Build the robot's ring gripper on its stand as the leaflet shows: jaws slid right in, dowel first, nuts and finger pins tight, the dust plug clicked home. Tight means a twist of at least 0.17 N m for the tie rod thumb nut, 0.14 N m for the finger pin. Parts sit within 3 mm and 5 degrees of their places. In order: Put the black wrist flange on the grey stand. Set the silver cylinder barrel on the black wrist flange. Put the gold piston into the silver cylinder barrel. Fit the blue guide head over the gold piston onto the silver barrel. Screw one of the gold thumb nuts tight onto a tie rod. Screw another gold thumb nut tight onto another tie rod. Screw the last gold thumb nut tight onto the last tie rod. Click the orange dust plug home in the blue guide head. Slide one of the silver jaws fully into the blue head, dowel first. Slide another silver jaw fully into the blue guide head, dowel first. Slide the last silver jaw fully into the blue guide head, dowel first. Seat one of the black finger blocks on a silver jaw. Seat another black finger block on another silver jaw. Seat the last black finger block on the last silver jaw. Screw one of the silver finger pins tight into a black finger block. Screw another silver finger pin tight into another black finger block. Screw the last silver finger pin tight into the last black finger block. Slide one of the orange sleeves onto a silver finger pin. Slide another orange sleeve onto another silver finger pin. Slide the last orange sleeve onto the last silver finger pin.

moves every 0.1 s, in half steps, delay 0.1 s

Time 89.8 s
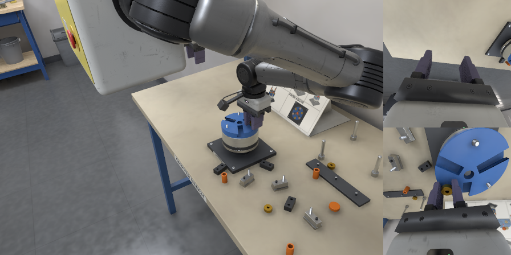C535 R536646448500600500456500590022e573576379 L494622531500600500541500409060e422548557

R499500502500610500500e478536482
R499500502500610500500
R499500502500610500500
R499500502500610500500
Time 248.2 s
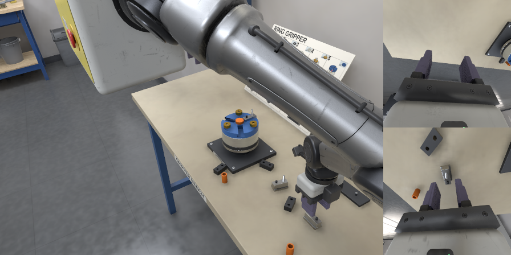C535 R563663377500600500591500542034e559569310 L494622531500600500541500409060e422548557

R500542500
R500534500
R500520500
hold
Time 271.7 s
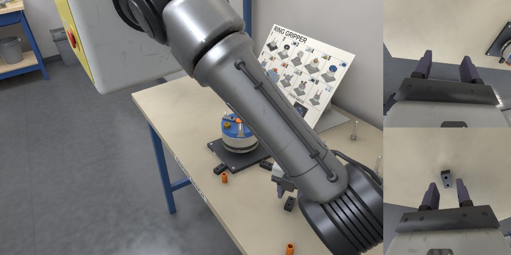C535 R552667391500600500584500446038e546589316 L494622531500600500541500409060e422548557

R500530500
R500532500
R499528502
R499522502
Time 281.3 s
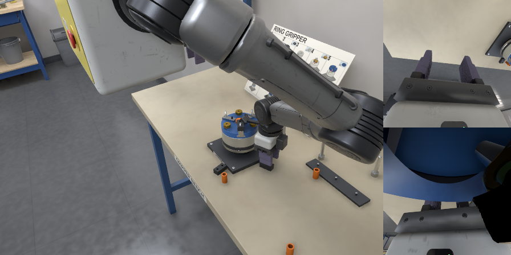C535 R546668430500600500565500576029e566588358 L494622531500600500541500409060e422548557

R500530500
R499522497e496504507
R500510500
R502502501
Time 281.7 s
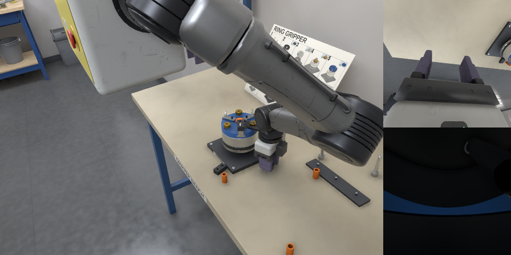C535 R546674430500600500565500576029e565590360 L494622531500600500541500409060e422548557

hold
R498500499500500500470
hold
hold
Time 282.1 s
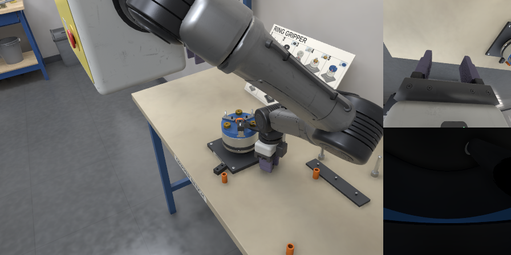C535 R546674430500600500565500576029e565590360 L494622531500600500541500409060e422548557

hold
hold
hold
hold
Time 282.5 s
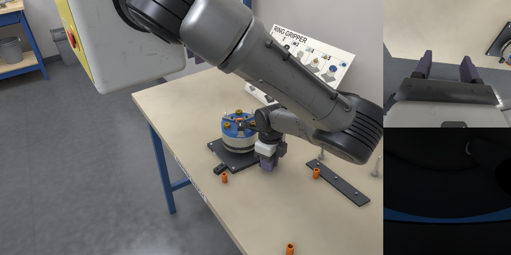C535 R546674430500600500565500576019e565590360 L494622531500600500541500409060e422548557

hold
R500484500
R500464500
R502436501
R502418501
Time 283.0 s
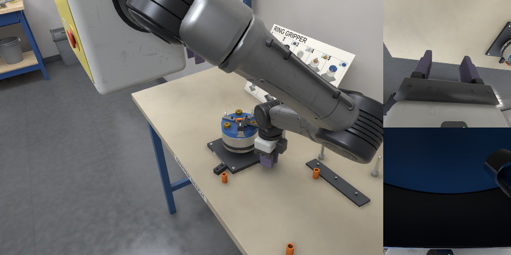C535 R546669430500600500565500576020e566588359 L494622531500600500541500409060e422548557

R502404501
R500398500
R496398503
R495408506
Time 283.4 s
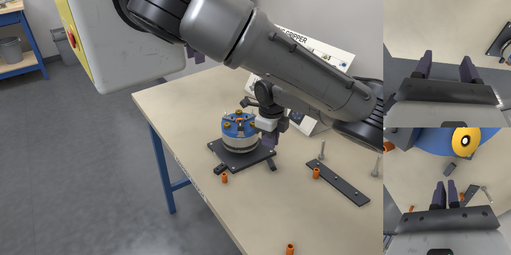C535 R546649430500600500565500576004e571581356 L494622531500600500541500409060e422548557

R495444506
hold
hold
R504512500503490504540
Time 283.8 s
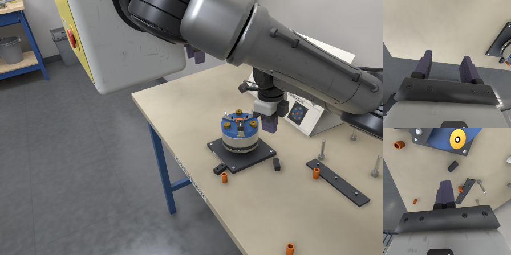C535 R545639431500600500565500576000e574577356 L494622531500600500541500409060e422548557

R513526500505476507540
R521546499509460514540
R527558500510450519540
R530566500509442523540
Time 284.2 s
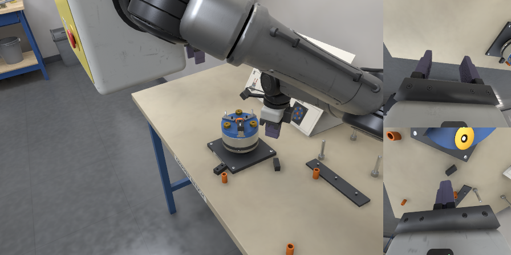C535 R548646431493600504548500587000e574576355 L494622531500600500541500409060e422548557

R530566498507442522540
R525560500506450519540
R519550499506462514500
R510538498503478508500
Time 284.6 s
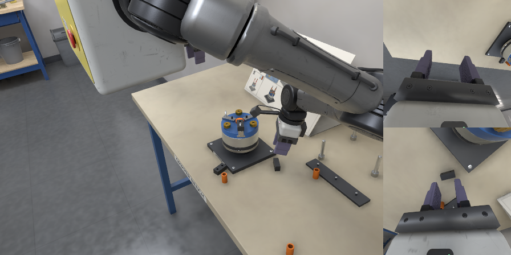C535 R554659431477597502513501599036e574577357 L494622531500600500541500409060e422548557

R505528498501492503500
R500516500
hold
hold
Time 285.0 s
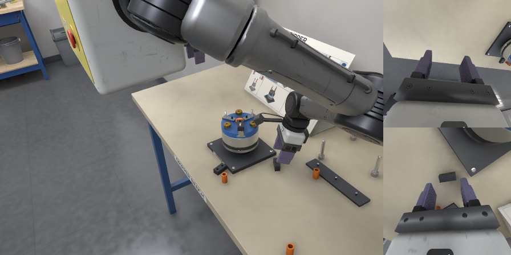C535 R554664430474597502506500600054e572580359 L494622531500600500541500409060e422548557

hold
R502512501
R502524501
R499530502
R500526500
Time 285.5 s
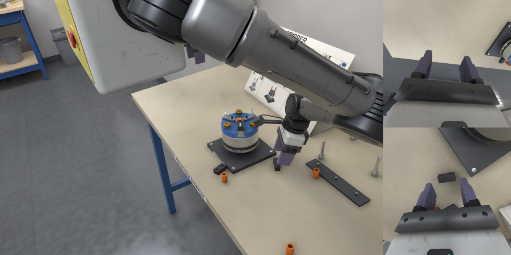C535 R555667431474597502506500600054e572581359 L495622531500600500541500409060e422548557

R502524501
R500522500
R500522500
R500520500
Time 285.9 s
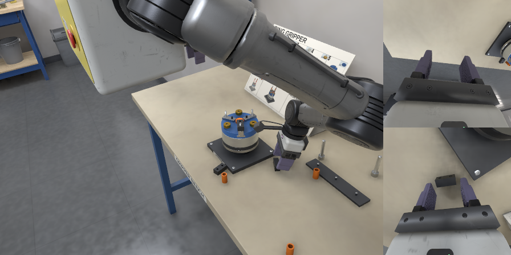C535 R555672431474597502506500600054e570583361 L494622531500600500541500409060e422548557

R500512500
R500504500
hold
R500500500500500500460
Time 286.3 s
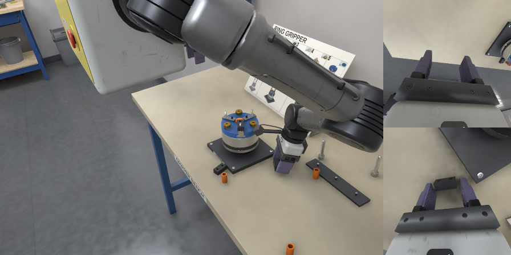C535 R555675431474597502506500600054e569585362 L494622531500600500541500409060e422548557

R500500500500500500460
R500500500500500500460
hold
R500500500500500500460
R500500500500500500460
R500500500500500500490
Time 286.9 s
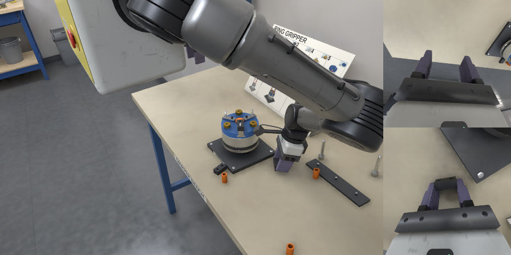C535 R555675431474597502506500600039e569585362 L494622531500600500541500409060e422548557

R500500500500500500490
R500500500500500500490
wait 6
R500482500
R500464500499498497500
R500458496500494487500
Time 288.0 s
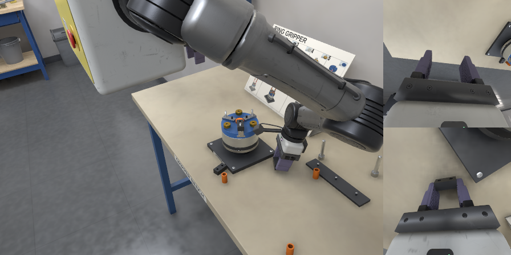C535 R554672431474597502506500600039e569584361 L494622531500600500541500409060e422548557

R497466492502490474500e518474487
R493482487503486461500
R496494487503482447500
R496500487504478441500
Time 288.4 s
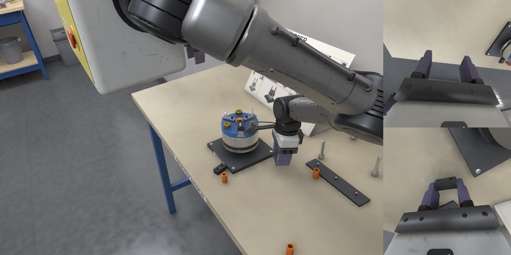C535 R554667429496600502498498600039e572580359 L495622531500600500541500409060e422548557

R496500487504478441500
R496500487506478440500
R495498488510480442500
R494498490514480442500
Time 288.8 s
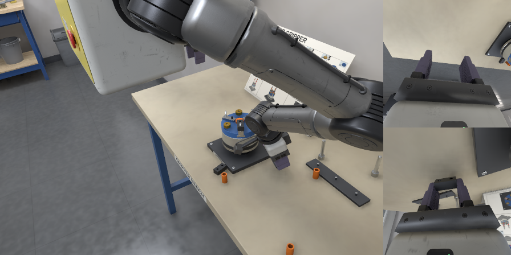C535 R553667426537593508481499598039e570583359 L495622531500600500541500409060e422548557

R494496490517478441500
R492496489519478442500
R492496489518478444500
R493498492519480447500
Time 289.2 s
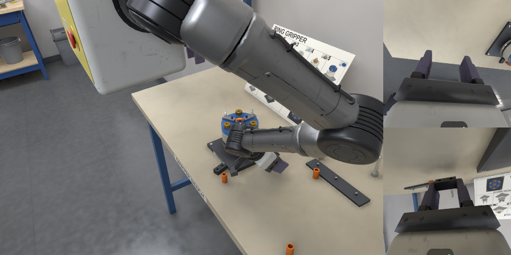C535 R552666424568569526466498594039e565589359 L494622531500600500541500409060e422548557

R493500496519482451500e463536492
R493510496512488468500e467532490
R494520495
R499516497
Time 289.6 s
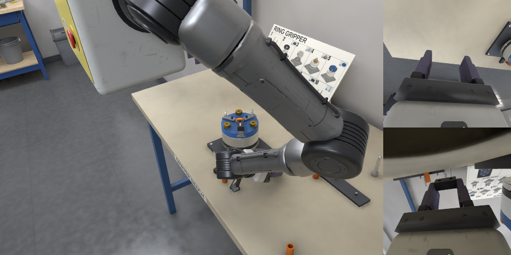C535 R550667422581544540456499590039e559596358 L494622531500600500541500409060e422548557

hold
hold
hold
R500502500
R500508500498500499500
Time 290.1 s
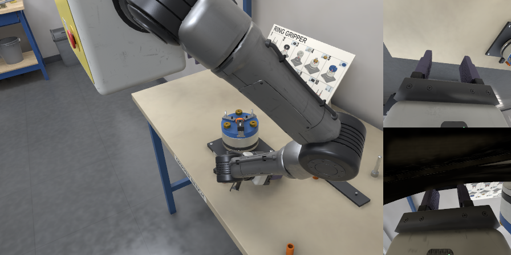C535 R550669422581544540456499590039e557597358 L494622531500600500541500409060e422548557

R500510500
R500510500
R500508500
R500508500
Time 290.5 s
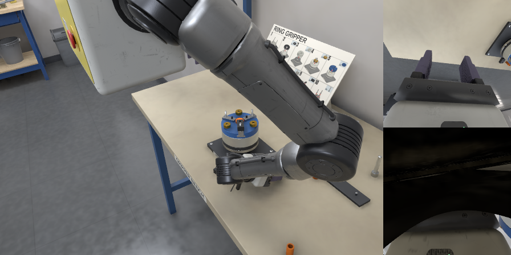C535 R550671422581544540456500590039e557598359 L494622531500600500541500409060e422548557

R500506500
R500500500
hold
hold
hold
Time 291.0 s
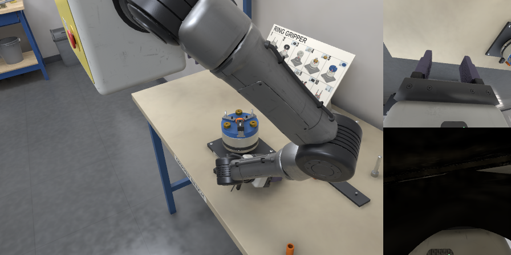C535 R550671422581544540456500590039e556598359 L494622531500600500541500409060e422548557

hold
hold
R500500500500500500519
hold
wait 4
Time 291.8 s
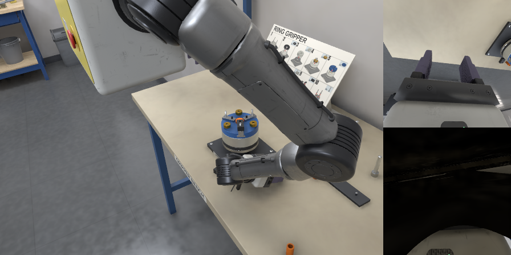C535 R550671422581544540456500590053e556598359 L494622531500600500541500409060e422548557

hold
hold
R500484500
R500468500500504504480
R505472496499524520500
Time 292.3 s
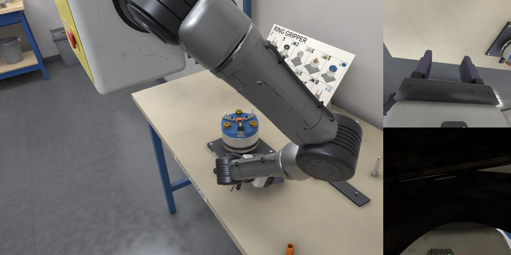C535 R550670422581544540456500590058e557598358 L494622531500600500541500409060e422548557

R504486493498546535500
R499494493497558544500
R497496492496560546500
R499498493496560546500e493506501
